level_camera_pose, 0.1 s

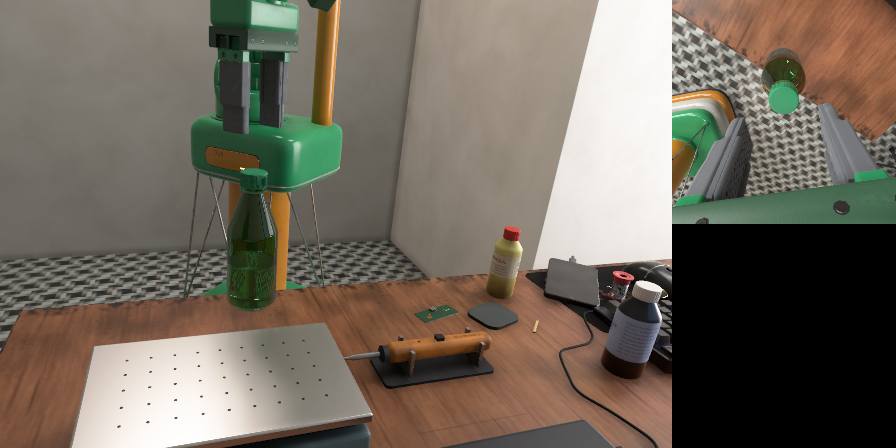R -84 95 561, 0 100 -1, -46 -1 -89, 56. Camera 330, 3 36 93, 100 -8 0
R479524390500600499454499411056

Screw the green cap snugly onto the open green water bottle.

R479515390500600499454499411056
